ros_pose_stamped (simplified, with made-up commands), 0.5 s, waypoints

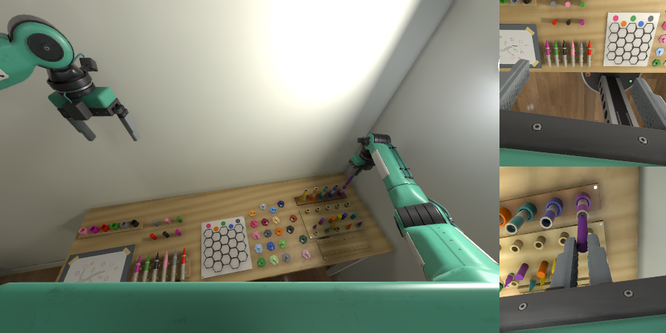R 684 -532 202, 0 0 -100, 17 -99 0, 12. L 501 365 600, 0 0 -100, 0 -100 0, 110. Base. Head 0 49. Camera 133 0 902, 65 0 -76, 0 -100 0
right_pose: {position: {x: 0.6842, y: -0.5323, z: 0.2018}, orientation: {x: -0.996, y: -0.085, z: 0.001, w: 0.001}}
right_gripper: {position: 0.0115}
left_pose: {position: {x: 0.5015, y: 0.3654, z: 0.5995}, orientation: {x: 1.000, y: 0.000, z: -0.001, w: 0.001}}
left_gripper: {position: 0.1100}
base: {forward: 0.0000, left: 0.0000, turn_left: 0.000}
head: {pan: -0.002, tilt: 0.861}

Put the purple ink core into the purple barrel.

right_pose: {position: {x: 0.6842, y: -0.5320, z: 0.1621}, orientation: {x: -0.996, y: -0.086, z: 0.002, w: -0.003}}
right_gripper: {position: 0.0088}
left_pose: {position: {x: 0.5017, y: 0.3656, z: 0.5992}, orientation: {x: 1.000, y: 0.000, z: -0.001, w: 0.001}}
base: {forward: 0.0000, left: -0.0001, turn_left: 0.000}
